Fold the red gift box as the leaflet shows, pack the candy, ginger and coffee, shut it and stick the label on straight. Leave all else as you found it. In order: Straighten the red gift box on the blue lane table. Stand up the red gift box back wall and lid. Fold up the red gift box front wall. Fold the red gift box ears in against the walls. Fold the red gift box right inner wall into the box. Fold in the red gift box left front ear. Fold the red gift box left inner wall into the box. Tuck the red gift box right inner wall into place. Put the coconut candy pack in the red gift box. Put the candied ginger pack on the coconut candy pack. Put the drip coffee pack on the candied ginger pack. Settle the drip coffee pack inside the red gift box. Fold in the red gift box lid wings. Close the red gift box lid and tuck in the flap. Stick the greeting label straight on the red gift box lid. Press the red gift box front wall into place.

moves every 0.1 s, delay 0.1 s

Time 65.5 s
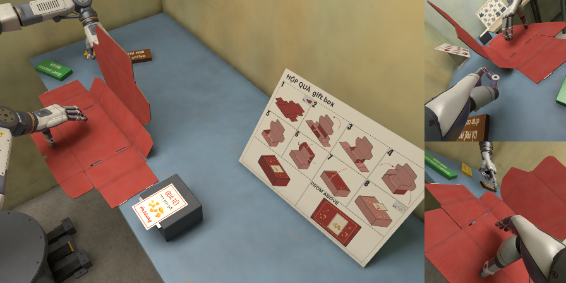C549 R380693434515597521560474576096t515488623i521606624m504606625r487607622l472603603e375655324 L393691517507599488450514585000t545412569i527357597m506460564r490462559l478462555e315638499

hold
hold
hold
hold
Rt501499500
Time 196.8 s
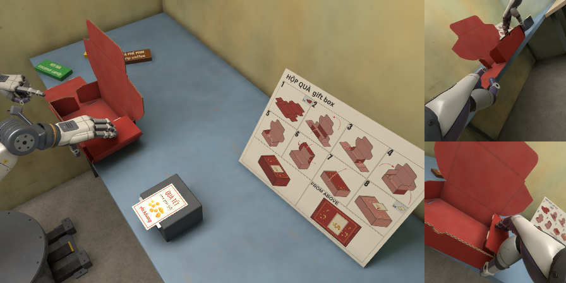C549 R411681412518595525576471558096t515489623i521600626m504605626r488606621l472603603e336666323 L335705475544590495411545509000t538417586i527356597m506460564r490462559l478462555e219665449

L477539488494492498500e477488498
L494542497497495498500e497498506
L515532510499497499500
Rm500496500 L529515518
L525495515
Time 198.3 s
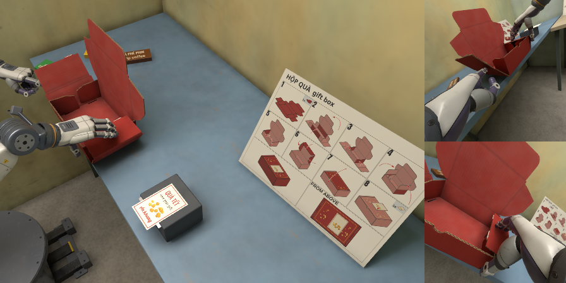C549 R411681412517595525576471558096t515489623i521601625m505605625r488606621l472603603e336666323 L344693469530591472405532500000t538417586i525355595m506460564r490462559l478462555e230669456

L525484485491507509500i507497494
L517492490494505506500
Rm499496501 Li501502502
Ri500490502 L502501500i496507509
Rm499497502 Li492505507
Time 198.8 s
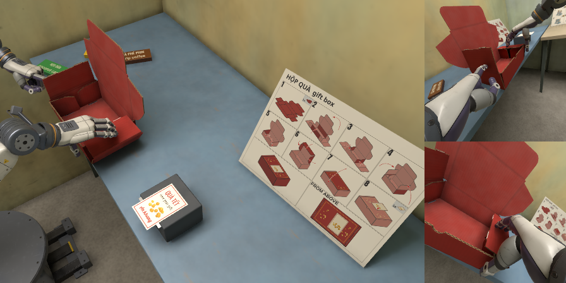C549 R411681412517595525576471558096t515489623i521601625m505605625r488606621l472603603e336666323 L351688464519590460403522505000t538417586i531353591m506460564r490462559l478462555e244671463

Li489504505
Rm499496502 Li490504505
Rm498496501 Li495504505
Li503504505
Li512499499
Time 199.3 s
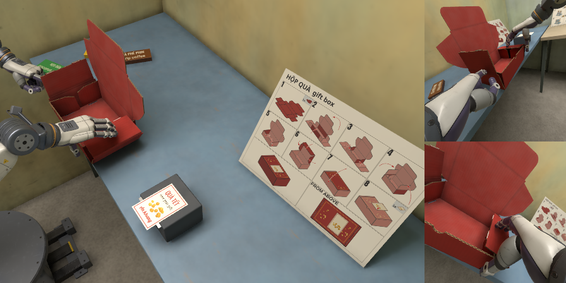C549 R411681412517595525576471558096t515489623i521600625m505605625r488606621l472603603e336666323 L351688464519590461403523505000t538417586i518360601m506460564r490462559l478462555e244671463

Li512495494
Li513491489
Li512491487
Li508492488
Li500497495
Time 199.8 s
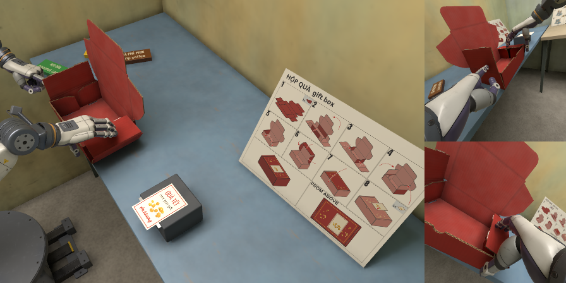C549 R411681412517595525576471559096t515489623i521600625m504605625r488606621l472603603e336666323 L351688464519590461403522505000t538417586i535352590m506460564r490462559l478462555e244671463

Rm498497501 Li490498497
Li488503505
Li487509512
Li488510511
Li494510510
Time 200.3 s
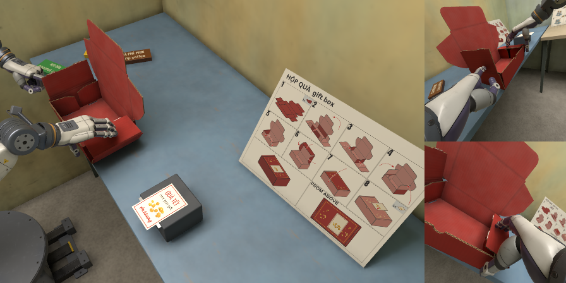C549 R411681412517595525576471559096t515489623i521601625m504605625r488606621l472603603e336666323 L351688464519590461403523505000t538417586i522355594m506460564r490462559l478462555e244671463

Li502508509
Li511505506
Li511504505
Ri501490502 Li512497498
Li512494493
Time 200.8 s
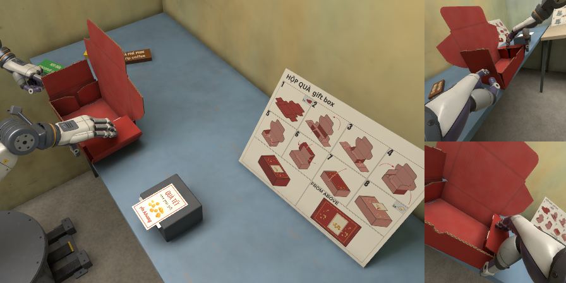C549 R411681412517595525576471559096t515489623i521600625m504605625r488606621l472603603e336666323 L351688464519590461403522505000t538417586i526365605m506460564r490462559l478462555e244671463

Rt500507501m499493500r500494500l500497502 L503501501500500499500t501516517i504513509m500502516r500503516l502504511
R501515501i500495501m500494500 L504499506502503494500t485559538i490571522m499476553r498481552l500496539e498500500
R503514502i500497500r500494500l500497502 L505497511503505488500t481562535i487577519m498455558r496454560l495464553
R503514503m500493501l500497501 L506496514504507485500t482552522i490558506r497451544l496453542
R504514503t500504501m500497501 L506496515503507484500t487531504i497514498m499477511l498459517
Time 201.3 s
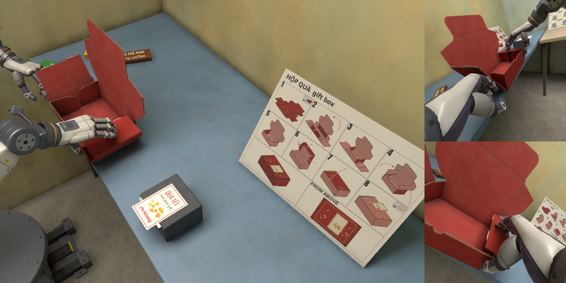C549 R411681413517595525576471559092t515495624i521600625m504604624r488599621l472600605e336666324 L352686466527589462406533510023t525469622i521428624m504433620r488438616l478448603e243671463

Rt499500500m500494501 L507496516503506484500t493516501i500486502m500491502r500488502l496480502
R503515502m499494501 L508496516503506483500i501481503l498490499
Rm499492502 L508496515504506484500i501485502l498494499
Ri501497501m499492502 L508496516504507484500t499501500
Rm499491502 L509496516504507484500i500497500
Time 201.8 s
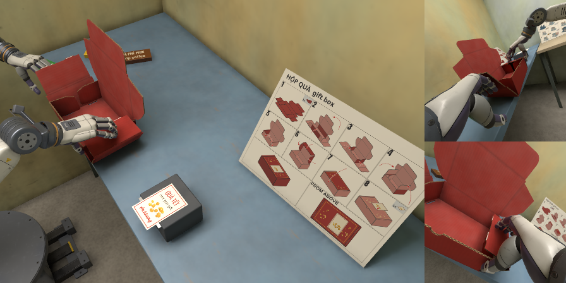C549 R412681413517595525576471559091t515495624i520599625m504602624r488599621l473595607e337666324 L355683474547581463420556522059t516491625i521418626m504416625r487416622l472414609e242670466

R501515501i501497501m499490502 L509496516503507484500l500499500
L509495515503506484500
Rt500502501m499490502 L511493513503506485500
Rm499489502 L520488502502508490500
L529482489501510496500
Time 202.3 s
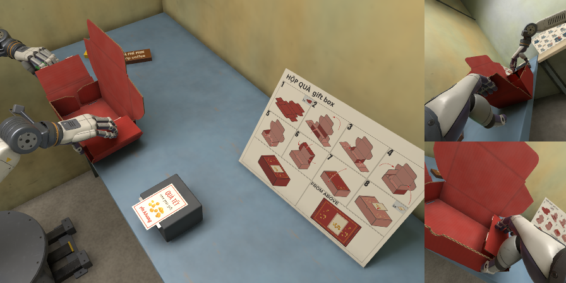C549 R412681413518595525576471559090t515495624i521598625m504601625r488599621l473595607e337666324 L360679480563568461442574534060t515491625i521416626m504416625r487416622l472413609e248670468

Rm500494501r500496500l499501500 L536481478500510499500
Rt500507501i501497501m500496501r500495500l499500500 L536485475500510500500
Rt500513502i500494501 L531493475500508501500
Rt500518502i500491502m500494501 L526499478500506501500
L521506481500505500500
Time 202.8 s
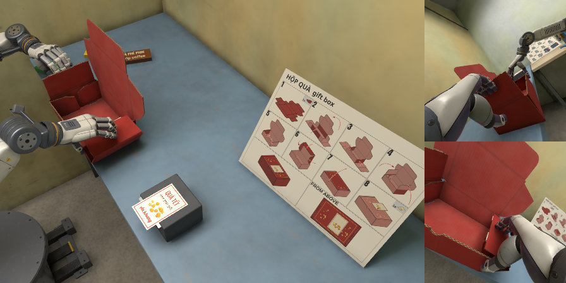C549 R412681413518595525576471559089t515497625i521599625m504602625r488594621l472595607e337666325 L374672469557567452449575543060t515491625i521417626m504416625r487416622l472413609e263669473

Ri500490501 L519510484500505500500e516498501
Rt501517501i500489501 L519515488500505500500i501497500e515495507
Rt501519501i500488501m500492501 L519518492501505502500e516494508
Rt501517501 L515518494507504508500i501497500e513493512
Rt500513501i500490502 L512517493513503514500
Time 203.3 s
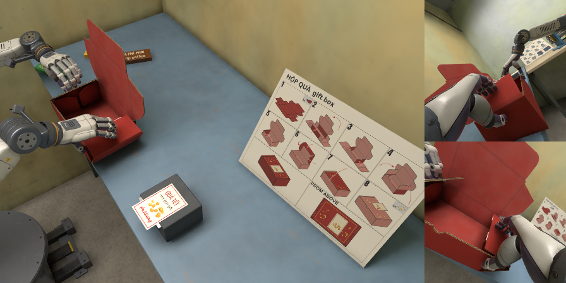C549 R412681413517595524576471559085t515501626i521599625m504602624r488594621l472595607e337666325 L382677462552568448453574548060t515491625i522415625m504415625r487416622l472413609e272667474

Rt500510501i500491502m500493501 L509515494518502517500
Rt500507500i500492501m500494501 L509515495519502518500i499501500
Rt500506500i500493501 L508515496518502517500
L507515496517502516500
Rt500505500r500499500l500499500 L506514496517502515500m500501500
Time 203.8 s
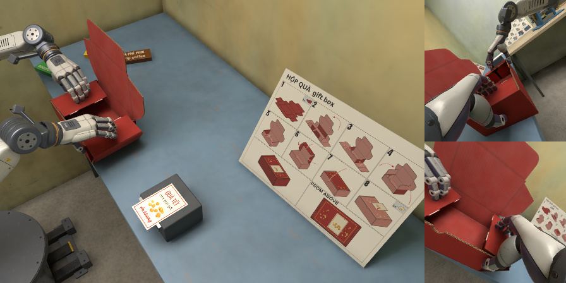C549 R412681413517595525576471559086t515500625i521599625m504602624r488594621l472595607e337666324 L384684460528591470439541567061t515491625i521415625m504415625r487416622l472413609e279662482

Rt500503500i500495501m500495501 L506512496515502514500
Rt500501500i500496501 L504509498510502509500
Rt500500501m500496501 L503505500504501504500
Ri500497501
Rt500501500i500496501m499495501r500499500l500499501
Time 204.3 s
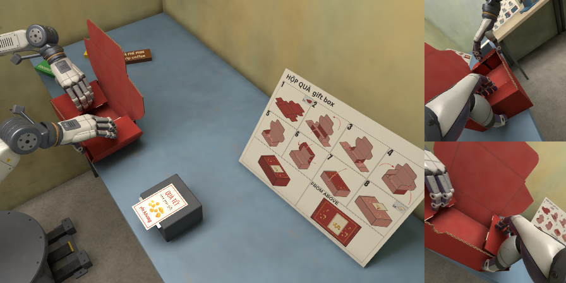C549 R412681413517595525576471559087t515499625i521599625m505602624r488593621l472594607e337666324 L385688459513598486436519574061t515491625i521415625m504415625r487416622l472413609e286658485

Rt500502500i500495501 Li501501500m500502500
Rt500507500i500493501m500494501 L503504502500500501500t500496500i501500500m500501500r501505500l500505500
Rt500508500i500492501m500493501 L503506504501500502500m501500500
Rt500505500i500493501m500494501 L504508505t500496500m500499500r500505500
Rt500503500i500494501 L504509505502500502500t500496500i499500500r499500500l500504500
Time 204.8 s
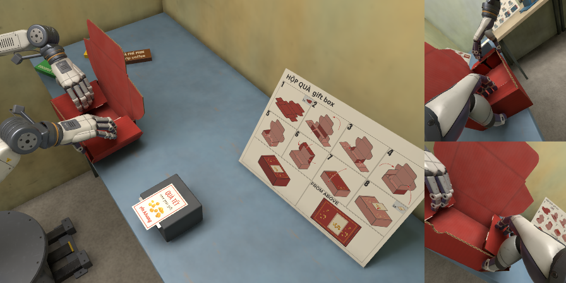C549 R412681413517595525576471559086t515500625i521599625m504602624r488592621l472593608e337666324 L385689459512598486436518575058t515488625i522415625m504415625r488419622l472418609e286658485

Rt500501500i500495501m500495501 L505509505502501502500t500496500m499500500l500505500
L504508506502501502500t500496500
Rt500500501i500496501 L504509506502500502500t500501500l500504500
L504509506502500502500t500494499i500504500m500502500r501501500l500496500
Rr500499500 L504508505501500502500
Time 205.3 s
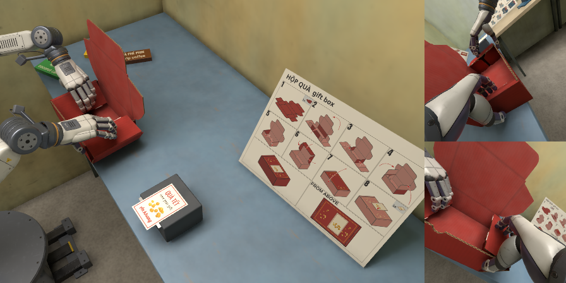C549 R412681413517595525576471559087t515499625i521599624m505602624r488592621l472593608e337666324 L386692462510599490436514576055t515485625i521415625m504414625r487418622l472423609e288657486

Rt500501499 L502506505t500494499i500505500m500503500l500496500
Rt500503499i500495501 L500505504t500495500i500505500m500503500l500501500
Rt500504500i500494501m500494501 L500504504i500505500m500503500r500501500
Rt500503500 L500504504t500497500m500503500l500502500
Rr500499500l500499500 L500504504t500497500i500505500m500504500l500502500
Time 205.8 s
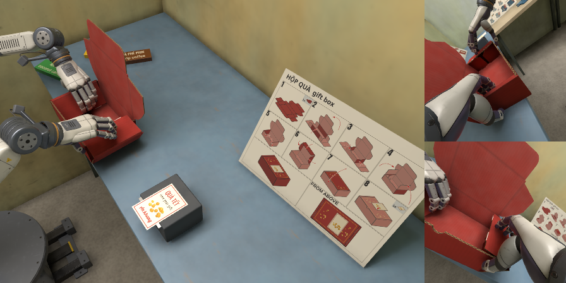C549 R412681413517595525576471559087t515499624i521599624m505602624r488592621l472593608e337666324 L385694463509599490436513576044t516477624i521418626m504417625r488419622l472420609e288656486

Rt500502500i500495501 L500504505i500505500l500502500
Rt500501500 L500503505t500497500i500505500m500504500r500501500l500502500
L499502505t500496499i500506499m500504499l501503500
L499502504t500495499i500506499m500504499
Rt500501500 L499501504t500494498i500507499m500504499r500501500l500503500
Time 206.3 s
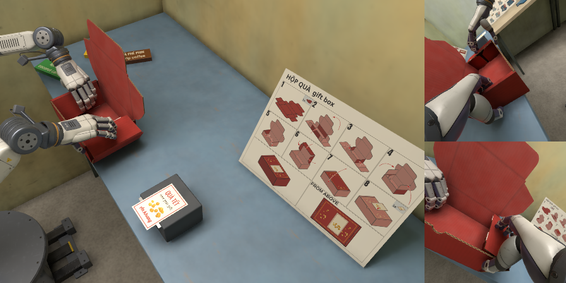C549 R412681413517595525576471559087t515499624i521599624m505602624r488591621l472592608e337666324 L384694465509599490436513576036t516473624i521422625m504421625r488420622l472424609e287657486

Lt500495499i500507500m500504500r500501500l500502500
Ri500496501 Lt500495499i499507499m500504500r500502500l500502500
Rm499495501 L502502501t500495499i499507499m500504500l500502500
Lt500494499i499508499m500505500r500502500l500502500
Lt500493498i500509498m500505499r500502500l500502500
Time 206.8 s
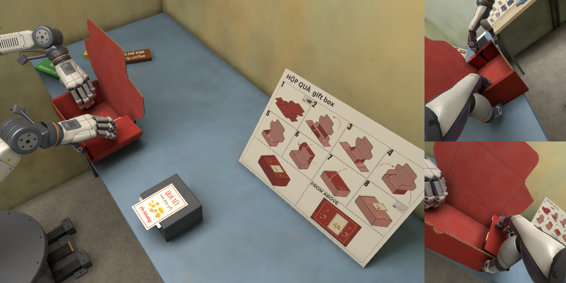C549 R412681413517595525576471559087t515499624i521599624m505602624r488591621l472592608e337666325 L384694465509599490436513576026t516466622i521426625m504425625r488422622l472427609e287657487

R502502501500500500500 Lt501492498i500509499m500505499r500502500l500502500
L502502501t501491497i500510498m501505498r500502500l500502500
Lt501490497r500503500
R501502501 Lt501488496i500510498m500505499
Rm500498501 Lt501487496r500503499l500501500
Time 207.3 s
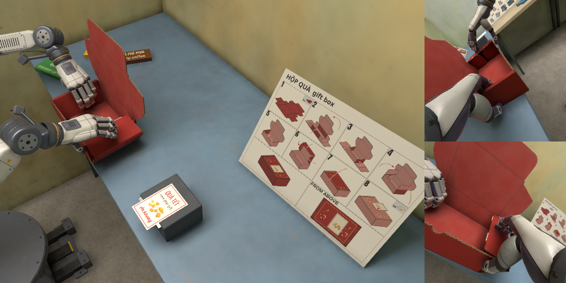C549 R413681413519595526575469558086t515498624i521597625m504599624r488591621l472592608e337666324 L384694465508599490436513576023t516466622i521428625m504427624r488425622l472429609e287657487

Rt500501501 Lt501486495i499511498r500503499
Lt501484495i499512498m500506499
R500508500498500503500 L500502500t501483494l501502500
R499515500495500506500 Lt502482493i500513497m500506499r500502500
R499518499495500507500 L500503500501500501500t502480492i500514496m501507498
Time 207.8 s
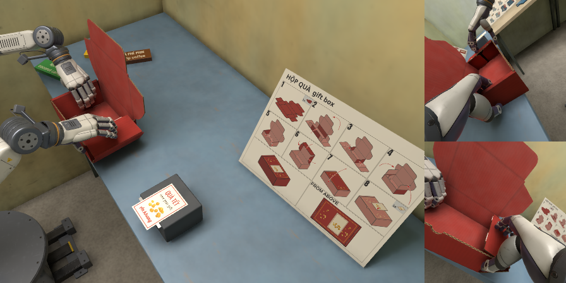C549 R413681413518595525576471559086t515498625i521597625m504599625r488591621l472592608e337666324 L384694465509599490436513576022t516465622i521429625m504428625r488427621l472430610e287656487

Rt500499500i500499501m500498501r499505500l500503499
R500518500496500505500i500499501r499508500l500507497 Lt502478491i499516496m501508498r500502500l500501500
Rt500498500m500495502
Ri500497501m499494502 Lt503476490i499516496m500508498r500503500
Rm499493502l500501500 Lt503475489i500517496m500509498l500502499
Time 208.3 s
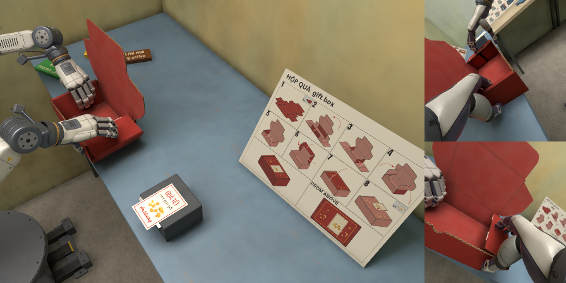C549 R412681413517596524576472559090t515496625i521600625m504602624r487598621l472598605e338665325 L384694465508599491436512576021t516465622i520429625m504428625r488428621l472430610e287656487

Ri500496501 L502502500t503474488i500518495
Ri500495501m499491503 L504498498504500505500t504473488i500519495m500510498r500504499
L506494496509500508500t504472487
Ri500495501m500490503 L508490495512500510500t504470486i499519494m501509497l500501500
Ri501495501 L508489495512500510500t504467484i499518495m501509498r500502500l500501500
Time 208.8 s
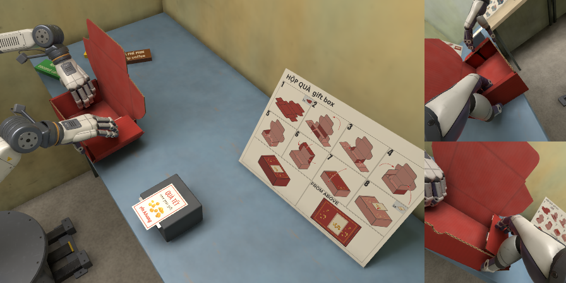C549 R413681413517595524576471558090t515496625i520599625m503601624r487599621l472598605e338666325 L384693465502600498436502577018t516465623i521432625m504432625r488431621l472432609e289655487

Rm500489502 L508488495512500510500
Ri502494501m501489502 L508489495511500509500t504466483m500506499r500502500l500501500
Rm501488502 L507493496507500506500
Ri503494502m502488502 Lt504465482i500514496m500504499r500503500l500501500
L504501499
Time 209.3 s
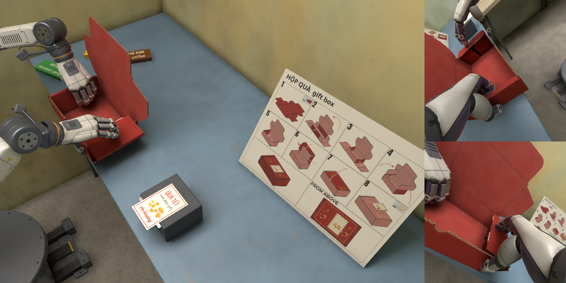C549 R413681413518595524577471558089t515496625i519599625m502600625r487599621l472598606e338666325 L385688464488598515437481575016t516467624i520435624m504434624r488434621l472433609e299649487

Ri503493502m502487502 L503503500
L503505500
Ri504493502m502486501 L502505501r500503500l500501500
R497519502m502486501 L502505501
Ri503494501 L502505502
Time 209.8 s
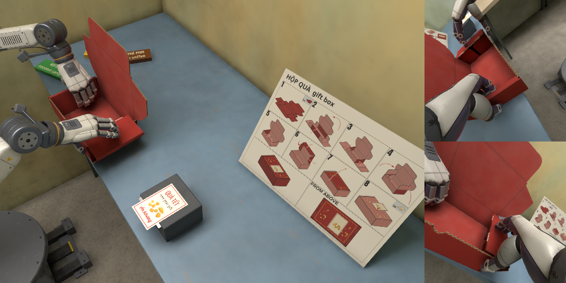C549 R413681413518595524577471557088t515496625i520598626m504600626r487599621l472598606e338666325 L384690464489598514437482575016t516466624i521435624m504434624r488435621l472434609e298650487

Rm502486501 L502506502
Rm501485500 L501506503t504465481r500504499l500501500
Ri502494501 L501506502
L501506502500500500500
Rm500485501 L501505502496500497500
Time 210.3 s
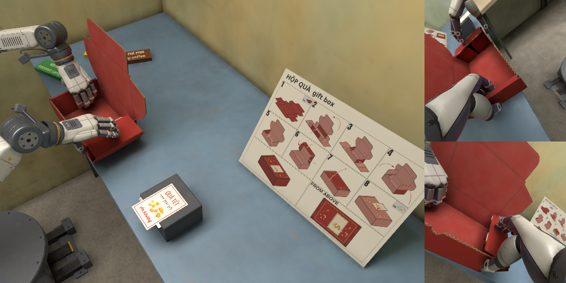C549 R413681413518595524576471558088t515496625i522597626m505599625r487599621l472598606e338666325 L384692465489598514437482575011t516462623i521437624m504436624r488437621l472436609e297651487

Ri501494501m500484501 L501503502491500494500t503469483m500502500r500503499l500501500
L502503502489500491500
Ri500495501m499484501 L502502501488500490500t503469483i499514496m500504500r500503499
L503502500488500490500m500505499r501503499
Rm499483501 L503502499489500491500l500501500
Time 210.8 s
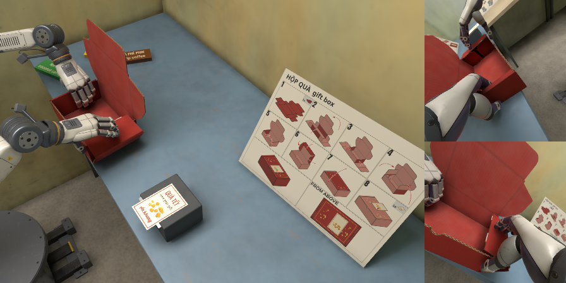C549 R413681413518595524576471558088t515496625i522597626m505599625r487599621l472598606e338666325 L383694466501600499436502577004t516458621i520439624m504438624r487438620l472437609e290654488

L504502498493500494500t504471484i500513495m500507497r500502500
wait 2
Ri500496501 Lr500503499
Rm500482501
Ri500496500
Li500513496
hold
Rm500481501
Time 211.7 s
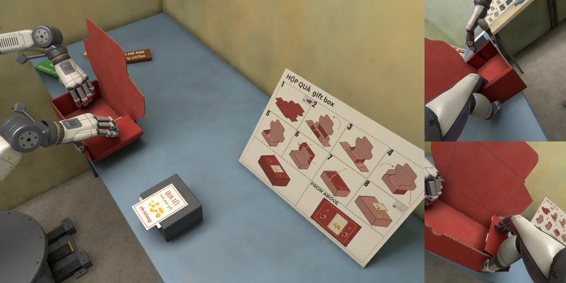C549 R413681414518595524576471558087t515496625i521597625m504599625r487599621l472598606e338666325 L383694466508599491437512577003t516458621i521440624m504439624r487438621l472437609e286656488

L505500497t503471484
Ri500497501
hold
Rm500480501
L505499497500499496500t501485494i499506498m500503499r500502500
L504498497500499488500t500500499i500501500m500501500r500501500
Ri500498501m500480501 L502497498501499481500t500499500
L502496499502501478500
Rm500479501 L502497501502502478500t499504502i500498500m500498501r500501501l500501500
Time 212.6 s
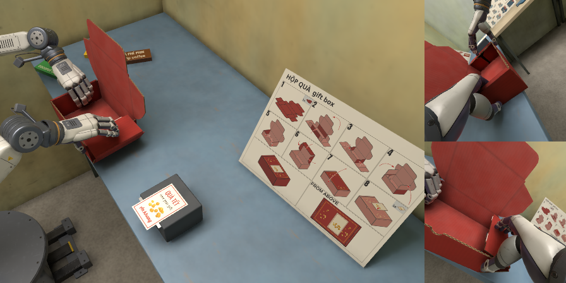C549 R413681413518595524576471558087t515496625i521597625m504599625r487599621l472598606e338666325 L383693466521597492438520576007t516462622i521440625m504439624r487439621l472437609e281659487

L502498501502503478500t499499500i499501500m500499501r500504501l500499500
L502500502502503478500t499494498i499503499m501500500
Ri500498500 L501501502503504479500t500490497i500505499
L502503502504505479500m500502499r500503499
Rm500479501 L501505502506506479500t498490497
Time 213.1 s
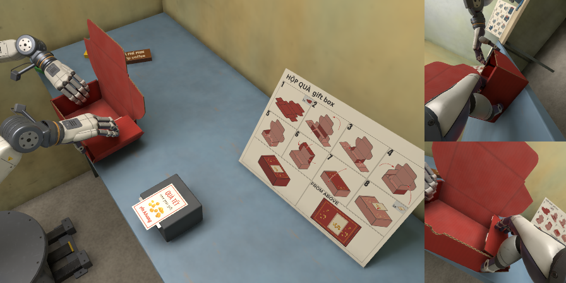C549 R413681413518595524576471559087t515496625i521597626m504599625r487599621l472598606e338665325 L384691466554584494453537580011t518466624i521440625m504439624r487442622l472436609e269664484

Rm500478501 L500509503505505483500t495486496i500505499r500503499
L499515502503504490500t492483495i500508498m500501500r500501500
Ri500499500 L498520502501503495500t495480494i500511498m500502500r501502499
L498524502t495479493i500512497
Rm500477500 L498526502t496478493
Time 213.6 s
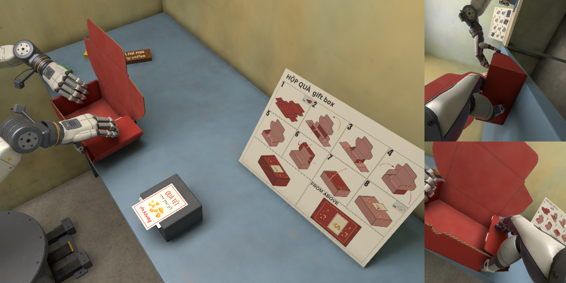C549 R413681413518595524576471559088t515496625i521598625m504600625r487599621l472598606e338665325 L386690466570571496463541583016t522470625i520436625m504441624r487444622l472436609e266665481

Rm500476500 Lt496479494r500502499
L498525501t496479493
Lt496478493i501513497m500501499
hold
Lt497483495i501510498
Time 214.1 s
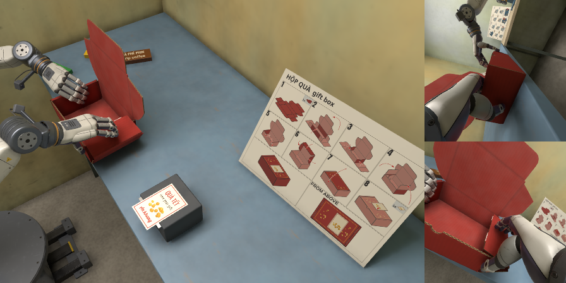C549 R412681413518595524576471559087t515496625i521597625m504599625r487599621l472598606e338665325 L386691467571571499463539584014t522469624i520436625m504442624r488444621l472436609e266665481

Rm499477500 L498524501t499494499i500503500m500500501r500501500
L498523501t500501500i500499500m500498501r500499500l500499500
Lt500503500i500497500m500496501r500497500l500496500
Lt500505500i501498499m500494500r500496500l500494500
Lt498511500i501493500m500486501r500487500l500489500
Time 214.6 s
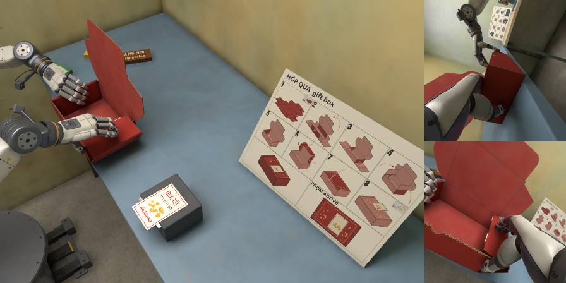C549 R412681413518595524576471559087t515496625i521597625m504598625r487599621l472598606e338666325 L386692466570572496462541583021t520472625i519429626m504441624r487442622l472435609e266666481

Rt500500499i500501500m500478500 L498517503501503498500t496511499i502494500m500487501
L498508503499502502500t495509499i502496500r500490500
L499499502498501507500t496502499i503500500m500496500r500493500
Rt499501500 L500495501497499512500t498498500i503503500
Ri501501500 L500493499497496517500m500499500
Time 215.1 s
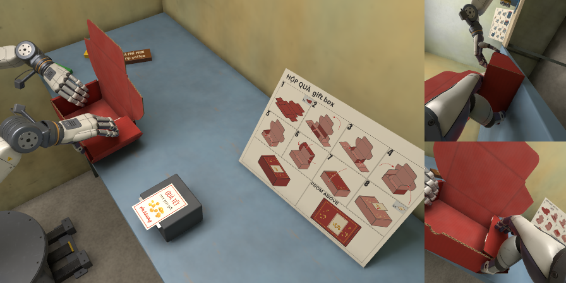C549 R413681413518595524576471559087t515495624i521597625m504596625r487599621l472598606e338666325 L385692466566575494461541583045t516483624i520419625m504427625r487428622l472424609e266665482

Rm500480501 L501497497497495521500i500504500
L502502497497495523500i499505500
Rt500502501m500481502 L502505497498496524500
L502505497498497525500
Rt500503501m500481502 L502505498497498525500
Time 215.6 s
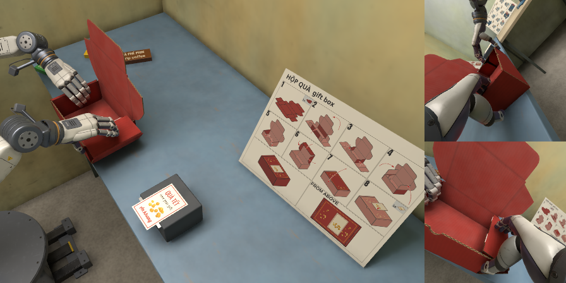C549 R413681413518595524576471559088t515495624i521598625m504596625r487599621l472598606e338666325 L383691465537593494443528577040t515481624i521425625m504426625r487425622l472424609e274661487

Rm500482502 L502505499497498523500
L502504499498499515500
Ri499500500 L502502500499500507500
Rm500483501 L502502500
hold
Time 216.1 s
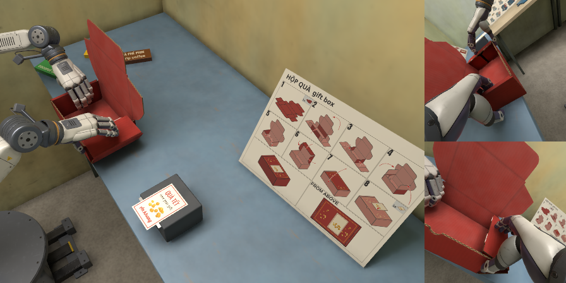C549 R413681413518595524576471559088t515495624i522598625m504596625r487599621l472598606e338665325 L382693464508599491435512575040t515481624i521426625m504426625r487425622l472424609e285656489

Rt500503500
hold
Rm501484502
Rt500503501 L502503501
hold
Rm500485502
L503503501
Rm500485501
hold
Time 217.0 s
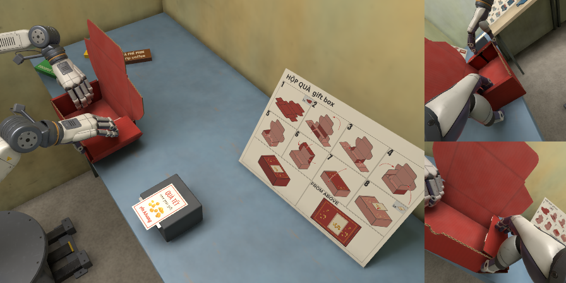C549 R413681413518595524576471558087t515496625i521598625m504597626r487599621l472598606e338666325 L382693464508599491435512575040t515481624i521426625m504426625r487425622l472424609e285656489

Rt499503500m500485501 Lt500502500i500497500m500499500
Lt499514501i500482499m500490500r500496500l500499500
Lt500535497i500463493m500473497r500486500l499490499
Rm499486502 Lt500548487i500455486m500455489r500464494l499479496
Ri501499500 Lt498539485i500462483m500458486r500455487l495459482
Lt499524484r500459483l496462477
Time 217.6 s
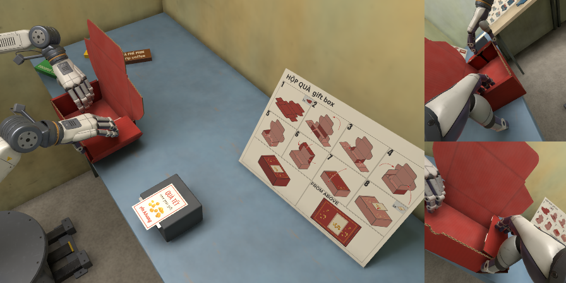C549 R413681413518595524576471558087t515496624i521598625m504597625r487599621l472598606e338666325 L382693464508599491435512575096t515511623i521393620m504400623r487411622l472414608e285656489

Lt500510491i500490493m500486491r500476487l499474480
Rt500502501m500486502 Lt501505495m500493495l501490489
Ll501497496
Rm500487502 L501504503501499501500
Rt500502500i500499500 L499508506502498502500
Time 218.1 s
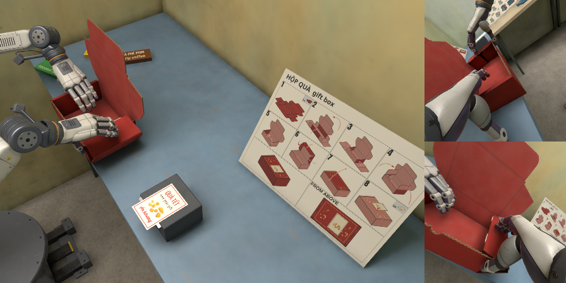C549 R413681413518595524576471559087t515496625i521598625m504597625r487599621l472598606e338666325 L382693464508599491435512575096t515536607i521370607m504370608r487370605l470377585e285656489

L497511509503497503500
L497512510503496504500
Ri499499501 L498514509503497503500
L500517505
L501519502
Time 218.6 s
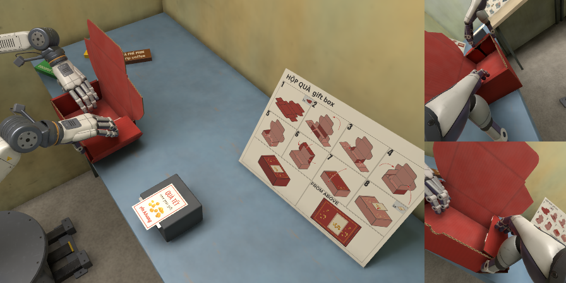C549 R413681413518595524576471558087t515496624i521598625m504597625r487599621l472598606e338666325 L380697468505600495431507572096t515537607i521370607m504370608r487369605l470376585e283656489

Rm500487502 L500524502l500499498
Ri500499500 L499526502l500498498
Rt500499500
L497522503499499506500l500499498
Ri500498500m500485501 L498518503
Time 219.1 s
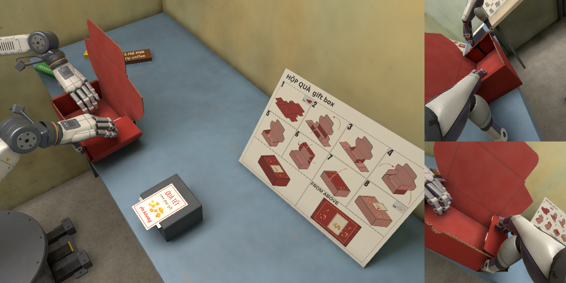C549 R412681413518595524576471559087t515497625i521599626m504599626r487599621l472598606e338665325 L381699468509600497432509573096t515537607i521370607m504370608r487369605l469374582e283657489

L498517503
Ll501502503
Ri500498500
hold
Rm499485501
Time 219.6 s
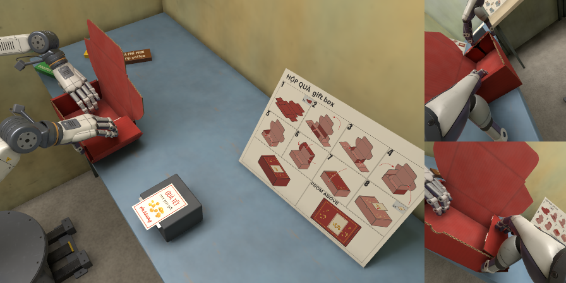C549 R412681413518595524576471559088t515496624i521598625m504599625r487599621l472598606e338666325 L381699468508600497431508572096t515537607i521370607m504370608r487369605l469374582e283657489

R500517501 L498517503l501501502
R500508501
R500497500
R497485497
R494474493498498503500i500500501
R501471487501488496500i500501500m501505500
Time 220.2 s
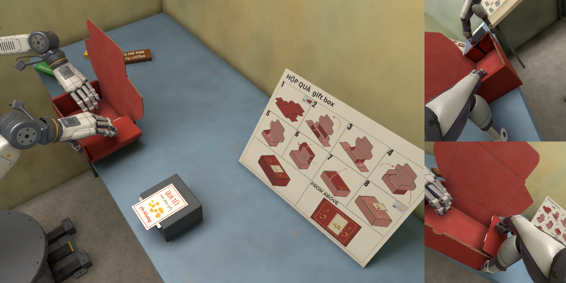C549 R411678412514597522577476559081t515496624i521596625m503587626r487599621l472598606e340665325 L381699468508600497432508573096t515537607i521370607m504370608r487369605l469375583e283657489

R509475483504479490500m501512499
R511486487504483491500m501512499
R507495495502492496500m500508499
R502501502
hold
